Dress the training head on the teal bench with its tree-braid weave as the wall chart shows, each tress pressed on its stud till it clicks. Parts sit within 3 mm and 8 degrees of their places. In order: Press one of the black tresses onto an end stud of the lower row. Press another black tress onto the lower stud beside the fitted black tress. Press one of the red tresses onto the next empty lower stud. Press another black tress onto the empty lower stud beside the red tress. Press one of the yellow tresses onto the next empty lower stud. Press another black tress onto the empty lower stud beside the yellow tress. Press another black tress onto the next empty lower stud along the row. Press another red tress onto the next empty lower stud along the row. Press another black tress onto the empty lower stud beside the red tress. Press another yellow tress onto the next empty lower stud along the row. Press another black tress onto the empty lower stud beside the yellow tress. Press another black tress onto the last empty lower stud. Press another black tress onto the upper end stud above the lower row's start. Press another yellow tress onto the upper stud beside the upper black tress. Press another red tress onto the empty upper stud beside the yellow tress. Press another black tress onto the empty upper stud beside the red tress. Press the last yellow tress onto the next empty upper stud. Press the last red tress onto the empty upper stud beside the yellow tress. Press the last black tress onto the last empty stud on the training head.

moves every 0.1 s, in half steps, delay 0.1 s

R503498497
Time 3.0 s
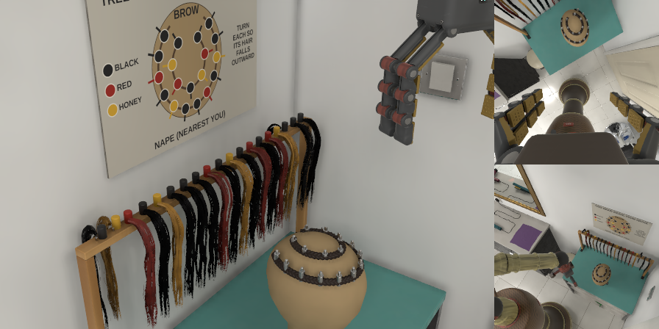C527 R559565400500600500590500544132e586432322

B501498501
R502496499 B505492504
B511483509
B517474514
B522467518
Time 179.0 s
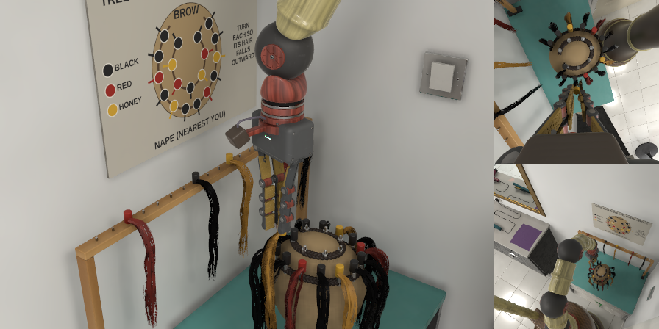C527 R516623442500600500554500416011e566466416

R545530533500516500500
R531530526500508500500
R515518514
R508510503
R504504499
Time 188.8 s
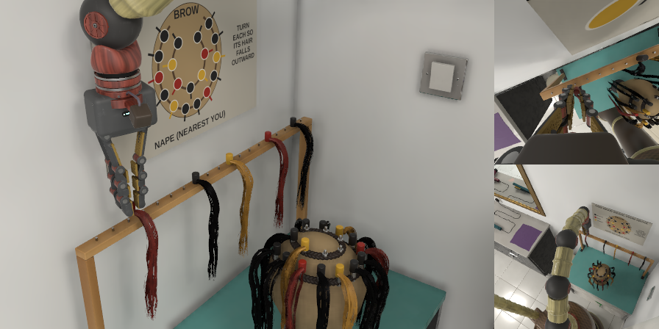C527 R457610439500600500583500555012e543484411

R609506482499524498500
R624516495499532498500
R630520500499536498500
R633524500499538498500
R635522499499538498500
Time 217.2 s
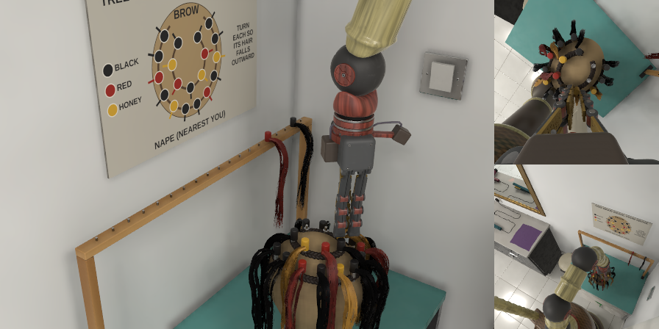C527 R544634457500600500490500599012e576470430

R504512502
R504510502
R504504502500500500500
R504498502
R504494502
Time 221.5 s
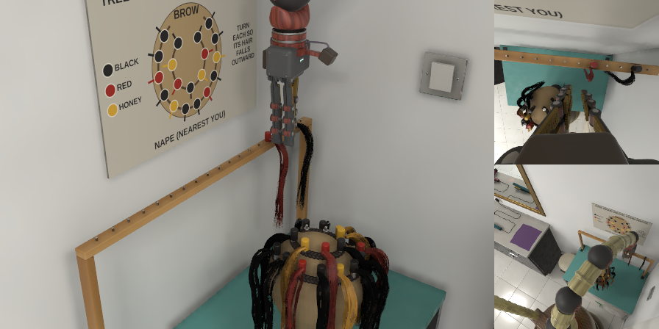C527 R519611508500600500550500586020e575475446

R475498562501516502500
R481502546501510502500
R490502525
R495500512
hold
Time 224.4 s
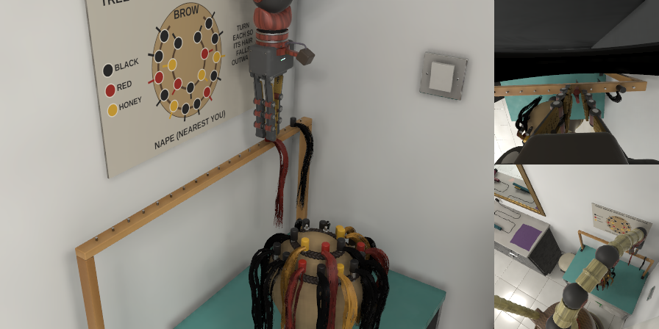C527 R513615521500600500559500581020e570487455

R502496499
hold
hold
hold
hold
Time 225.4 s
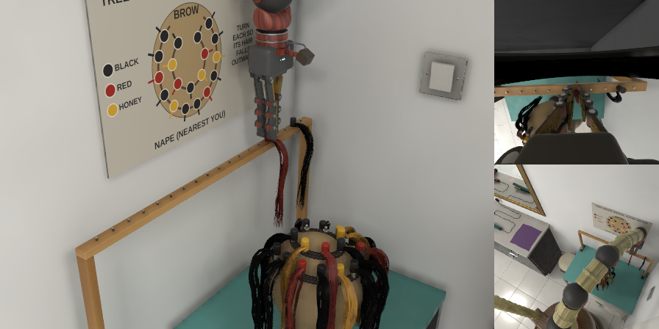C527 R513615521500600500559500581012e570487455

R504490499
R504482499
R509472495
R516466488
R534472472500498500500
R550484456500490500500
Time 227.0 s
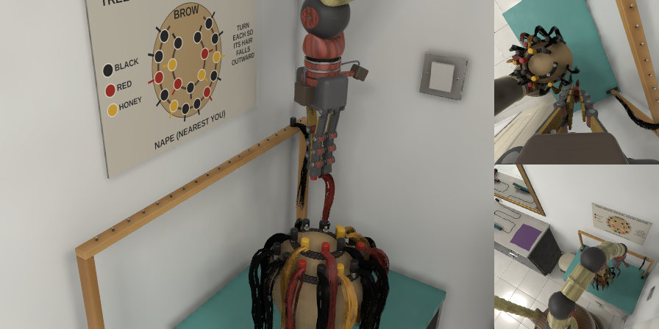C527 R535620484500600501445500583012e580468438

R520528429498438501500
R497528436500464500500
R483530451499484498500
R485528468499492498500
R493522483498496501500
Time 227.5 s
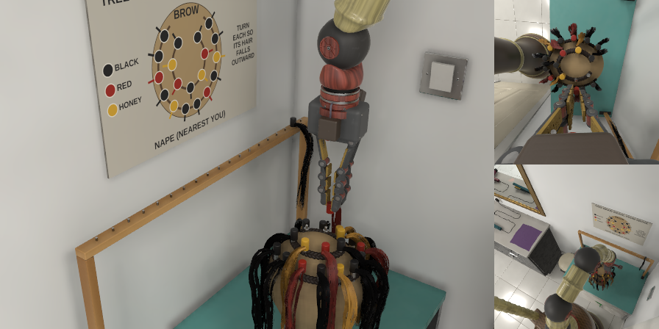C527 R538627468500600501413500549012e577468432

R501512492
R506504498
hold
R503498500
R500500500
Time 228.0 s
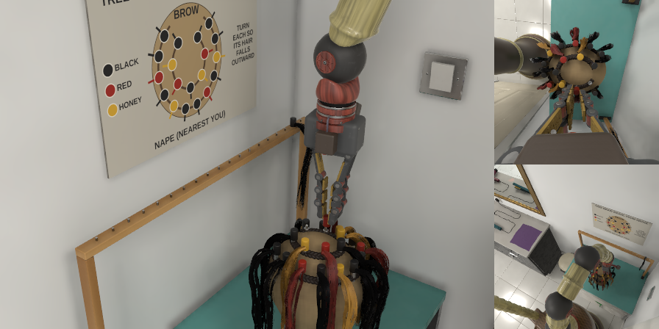C527 R537631465500600500412500548012e575470432

R500504500
R503508500
hold
hold
R503498500
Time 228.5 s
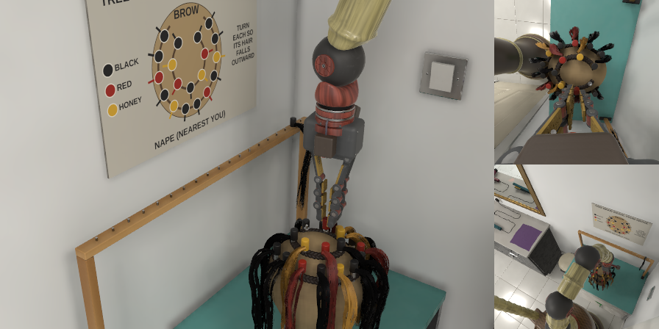C527 R537633465500600500412500548012e574472433

hold
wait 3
R503502500
R503508500
R503510500
R503512500
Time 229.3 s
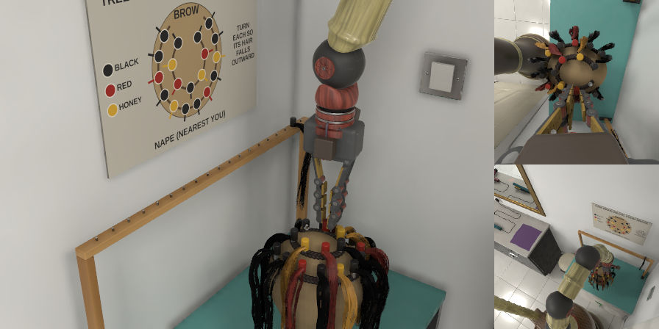C527 R537634465500600500412500548012e574472433

hold
hold
R503504500
R503498500
R503494500
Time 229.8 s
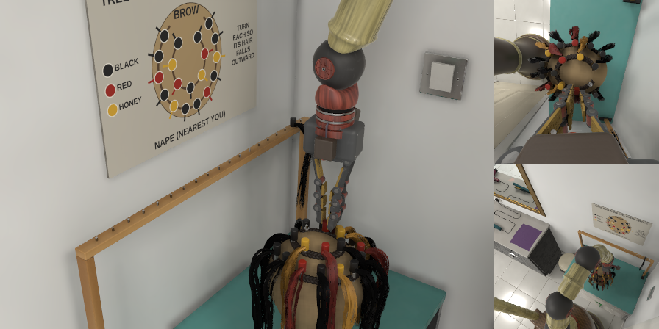C527 R537634465500600500412500548012e574473434

R503490500
hold
hold
R504496499
hold
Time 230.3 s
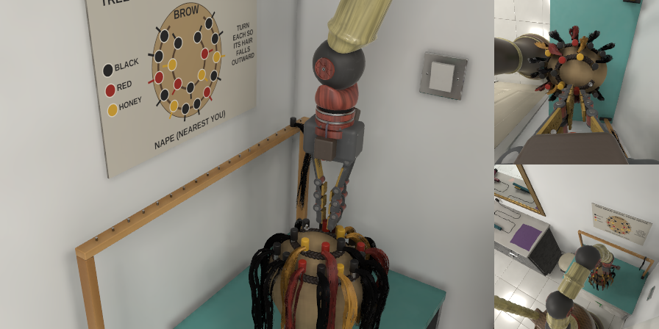C527 R537634465500600500412500548012e574472433

hold
hold
R503496500
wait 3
R503496500500500500510
R503496500500500500505
hold
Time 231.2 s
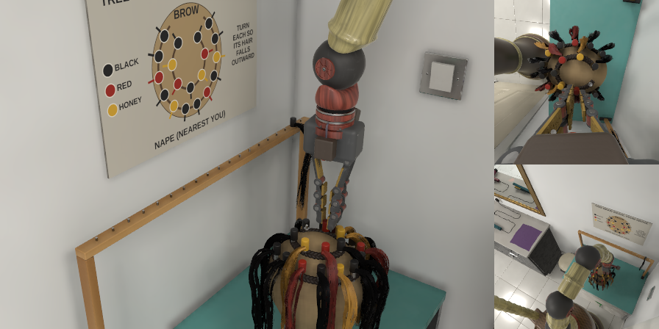C527 R537634465500600500412500548012e574472433

hold
R504496499
R504488499
R504478502
R501464510500502500500
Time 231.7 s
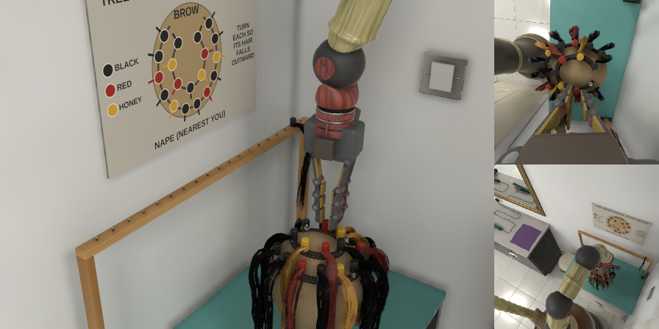C527 R537633465500600500412500548017e574472433

R500458524500508500503
R497456554500526500500
R495462582500544500500
R492466606500562500500
R493468616500576500500
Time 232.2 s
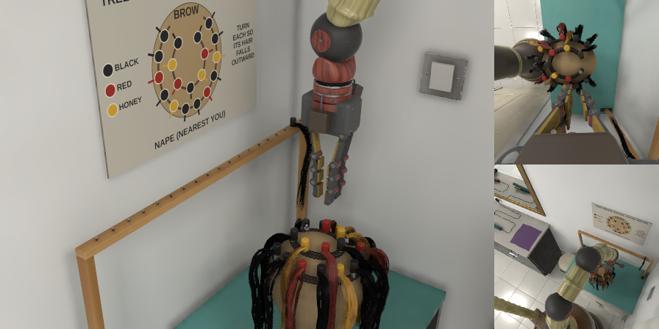C527 R536624475500600500421500562018e578468435

R491466620500588500500
R492464619500594500500
R491464617502596499500
R490464616503594500500
R487466615503590500500
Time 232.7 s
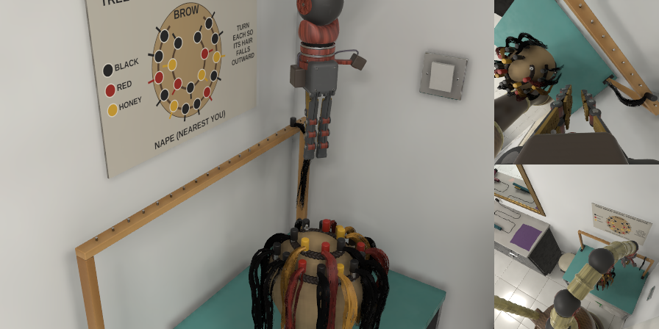C527 R533616505500600499485501599020e580473447

R488468614503584500500
R487478607503572500500
R490486594501558502500
R493498570501538502500
R494502551503522500500
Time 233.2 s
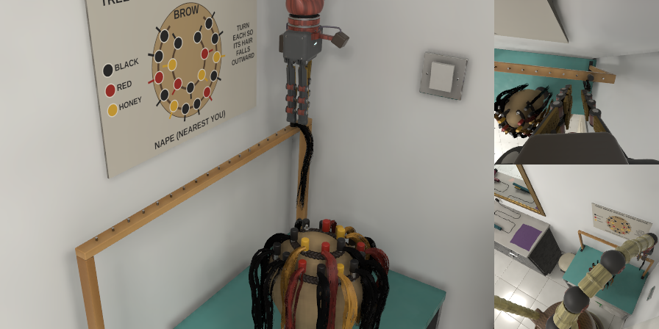C527 R529610533500600499551500586020e579484460

R497502527503510500500
R498498513
hold
hold
hold
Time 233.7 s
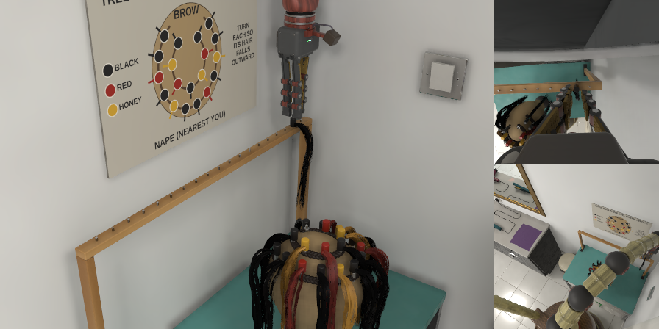C527 R528611541500600500560500580020e579490464

hold
R502498499
hold
hold
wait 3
R500496497
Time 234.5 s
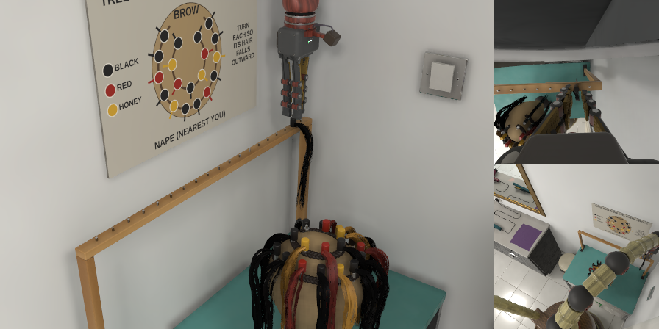C527 R528611541500600501559500581020e579490464

R499496496
hold
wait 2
R502500499
R503504497
R503510497
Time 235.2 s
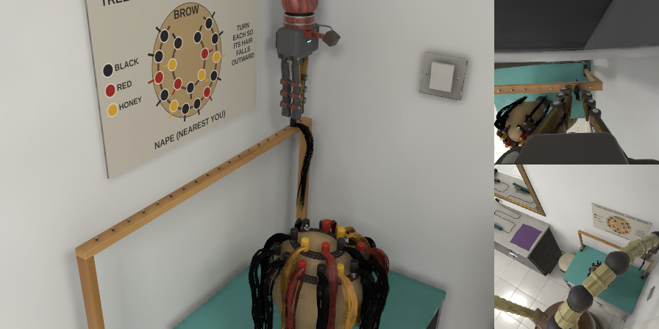C527 R528612541500600501559500581020e579490464

R502510496
R500510497
R500508497500500500500
R502506499
hold
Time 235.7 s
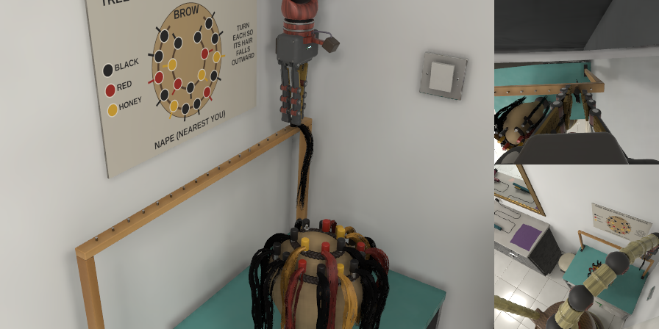C527 R528615541500600500559500581020e578492465

hold
R502496496500500500480
hold
hold
hold
hold
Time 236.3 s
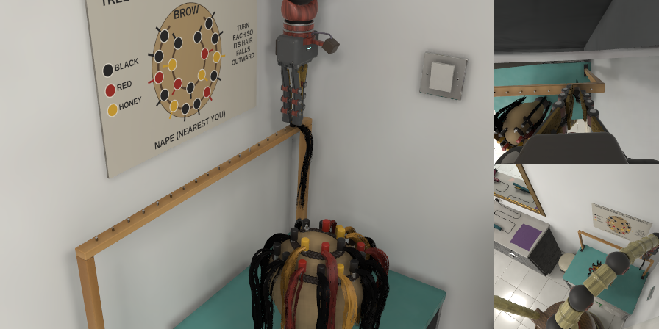C527 R528615541500600500559500581013e578492465

hold
hold
hold
hold
hold
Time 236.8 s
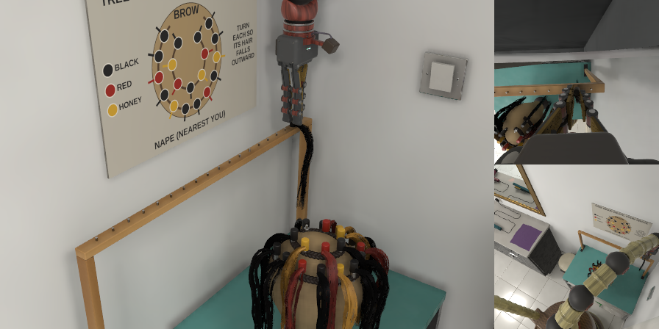C527 R528615541500600500559500581012e578492465

R503490497
R503484497
R506472495
R512468489
R527470476
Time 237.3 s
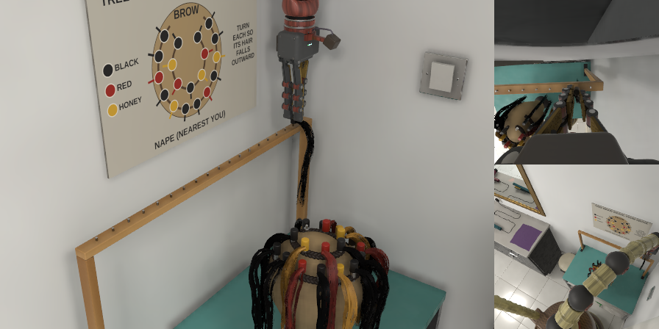C527 R528612540500600500559500581012e579490464

R541480462500494500500
R532494445500478500500
R513502436500456500500
R488510426499436498500
R471512422499422498500
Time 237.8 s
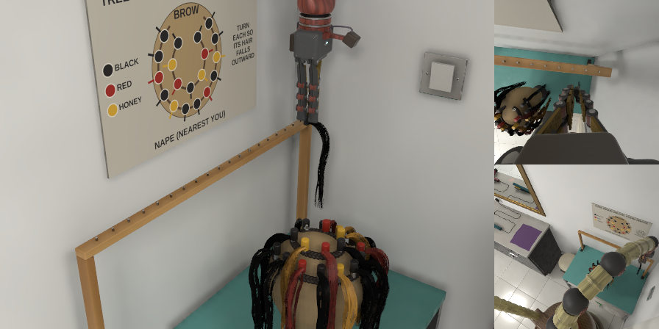C527 R534610529499600501541500591012e582480458

R467514417499414498500
R471514416500412500500
R479514415500412500500
R484510418498412501500
R487512421497410500500
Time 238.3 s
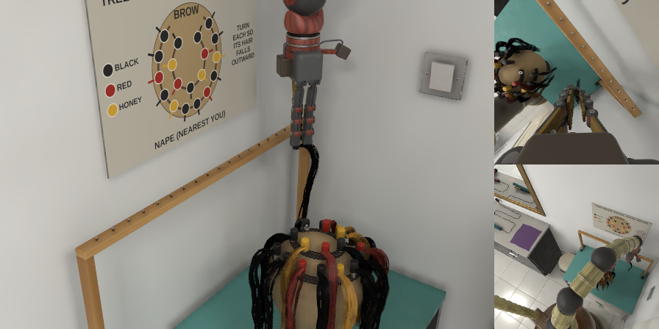C527 R527615508500600501468499595012e578475449

R489514424498410501500
R492516427500412500500
R493514429500412500500
R496514432499410498500
R499514435497408500500
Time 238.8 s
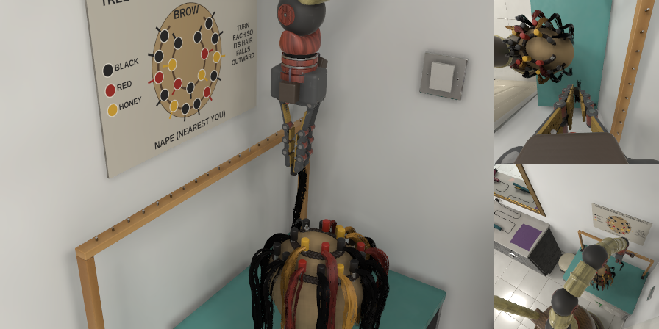C527 R524619489500600501410500544012e574472440

R501518435498406501500
R506520434498408501500
R514524431498430501500
R520526437498456501500
R520528453498480501500
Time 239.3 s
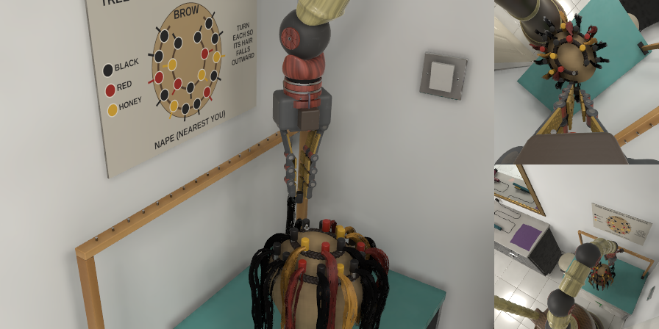C527 R525625473500600500403500474012e572471434

R516526470500490500500
R508518485
R506512492
R505506496
hold
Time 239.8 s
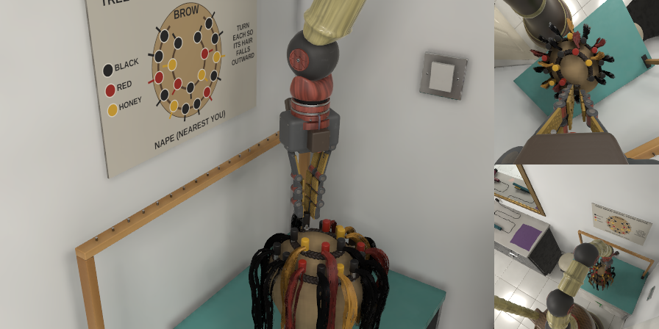C527 R527631467500600500405500468012e571473432

R504500499
R503500500
R503504500
R503506500
hold
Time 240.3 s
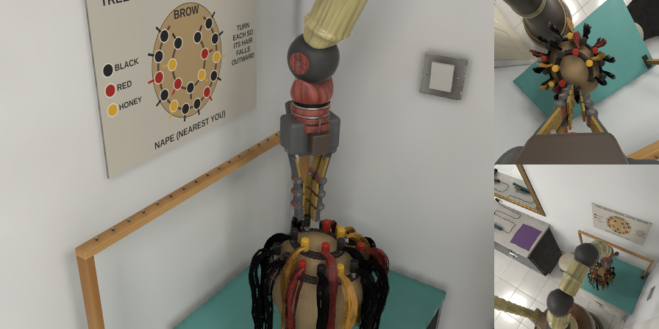C527 R527632467500600500405500468012e570474432

hold
R504496499
R504490499
hold
hold
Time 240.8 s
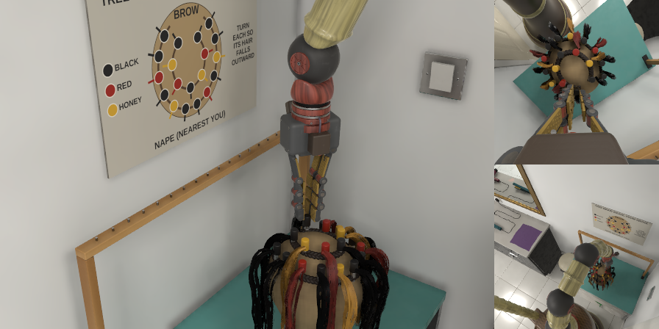C527 R527632467500600500405500468012e570474432

hold
R502498499
R502504499
R503506500
R503504500
R503502500
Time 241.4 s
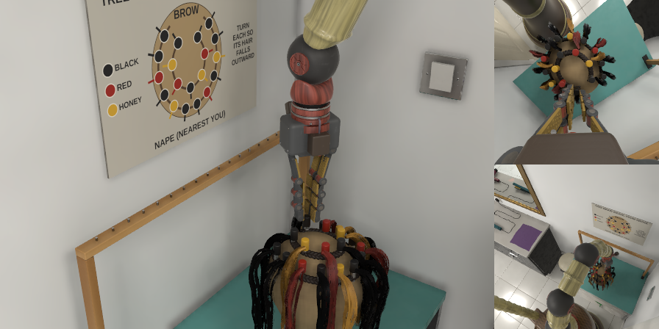C527 R527632467500600500405500468012e570474432

hold
hold
hold
hold
R503502500
R502508499
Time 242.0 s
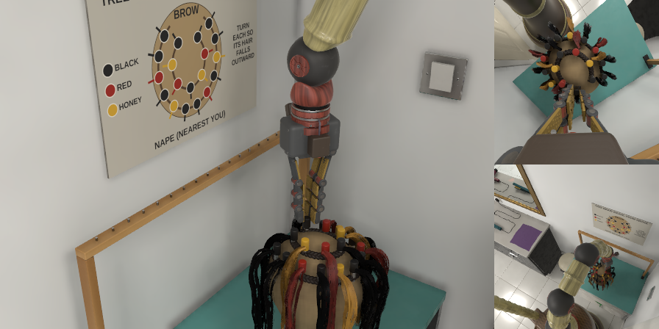C527 R527633467500600500405500468012e570474433

R502512499
R502512499
R502512499
hold
R502504499
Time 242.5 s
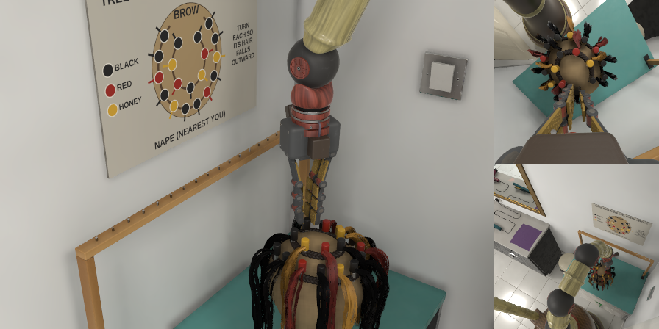C527 R527634467500600500405500468011e569476433

R502498499
R502494499
R502492499
R502490499
hold
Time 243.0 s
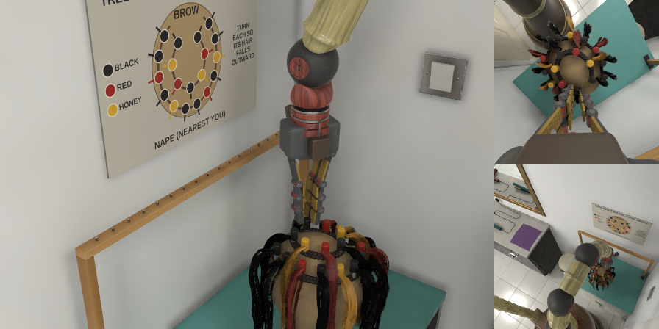C527 R527634467500600500405500468012e569475433

hold
R504496499
hold
hold
hold
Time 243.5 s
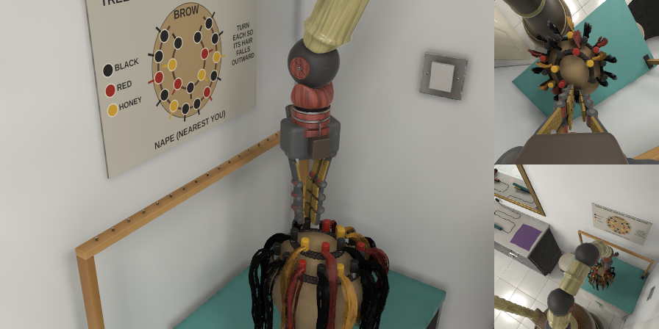C527 R527634467500600500405500468012e570475433

R503496500
hold
hold
hold
R503496500500500500510
R503496500500500500505
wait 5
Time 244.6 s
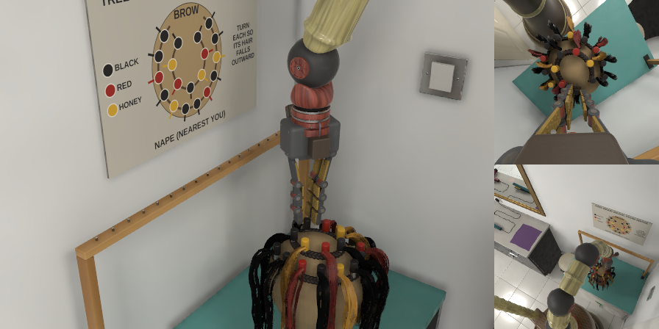C527 R527634467500600500405500468017e570475433

R502490499
R502478499
R502462499
R504448499
R506430498
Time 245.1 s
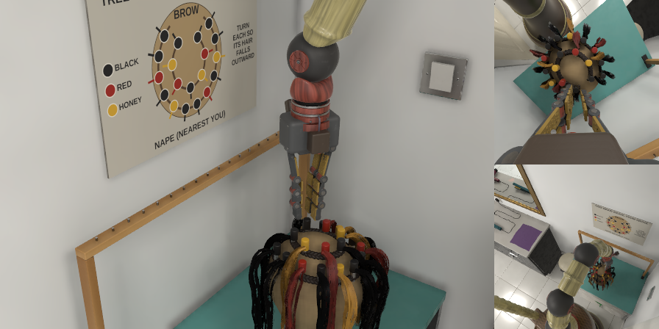C527 R527630467500600501405500468017e571472432

R508412493500500500540
R514402485500500500540
R517400480500500500540
R521410476499500498540
R520422477499500498540
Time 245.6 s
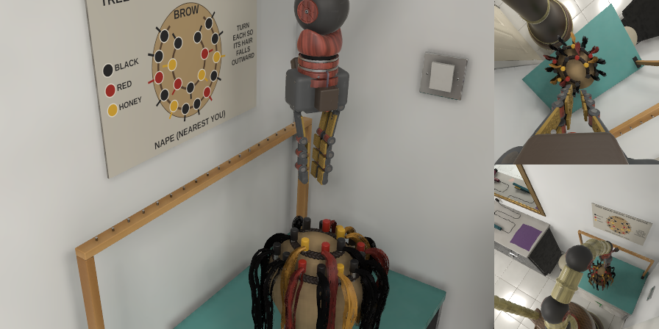C527 R529610464499600501405500468017e580458423

R517442483499500498540
R511458488497500500540
R509476492497500500540
R506486498499500498540
R506492498500500500540
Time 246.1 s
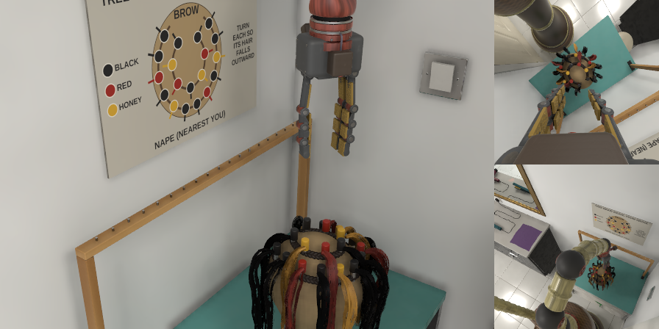C527 R532596460499600500405500468056e588449417

R504494499500500500540
R504496499500500500540
R503496500500500500540
R503496500500500500540
hold
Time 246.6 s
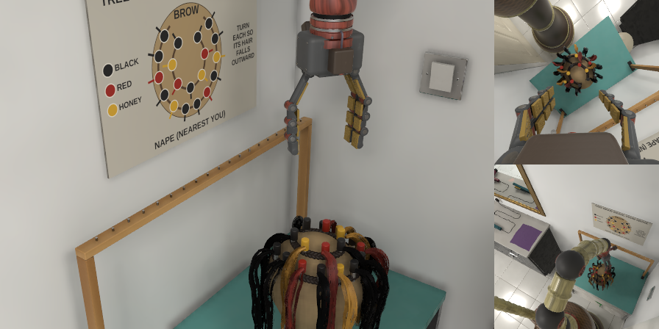C527 R533596460500600500405500468100e588449417

hold
hold
hold
R506498500
hold
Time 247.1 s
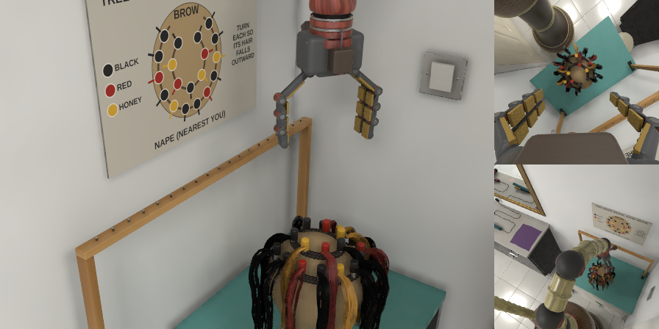C527 R533596460500600500405500468131e588449417

R504498502
hold
hold
hold
hold
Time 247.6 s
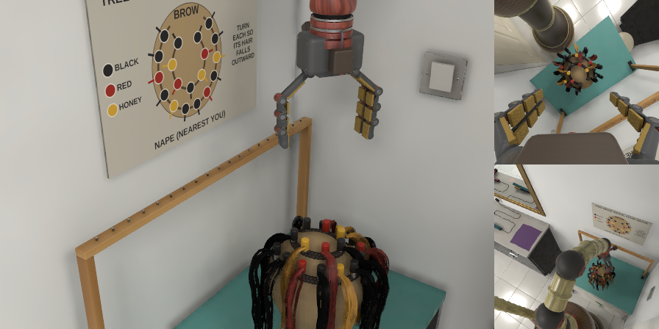C527 R533596460500600500405500468131e588449417

hold
hold
hold
hold
hold
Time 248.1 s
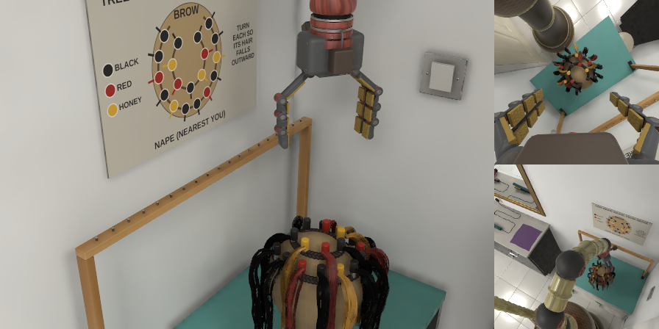C527 R533596460500600500405500468131e588449417

done
